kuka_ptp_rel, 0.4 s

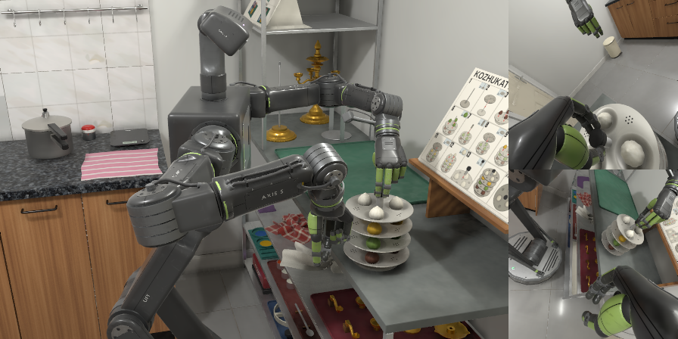R joints 75 100 -62 122 118 -85 -50, 279 -379 223, -7 -22 -97, 26 94 -23, 18, tips 15 31 124, 23 63 126, 6 63 125, -10 40 66, -21 39 60. L joints 91 30 -85 96 108 -60 -27, 445 -12 206, 0 -3 -100, 0 100 -3, 24, tips 15 -24 124, 23 -64 125, 6 -64 125, -10 -42 56, -22 -42 51. Torso joints 456. Base. Camera 238 -1361 800, -8 92 -37, 100 8 -1

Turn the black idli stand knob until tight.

R: PTP_REL {A1 0.14, A2 0.02, A3 0.21, A4 0.10, A5 0.12, A6 -0.22, A7 0.20}
R: GRIP(17.5)
L: PTP_REL {A1 -3.61, A2 -10.51, A3 6.28, A4 -18.38, A5 10.53, A6 -23.60, A7 -36.59}
L: GRIP(9.4)
L: SET_middle({middle_x 0.2, middle_y -1.3, middle_z 1.0})
SET_torso({t1 -1.2})
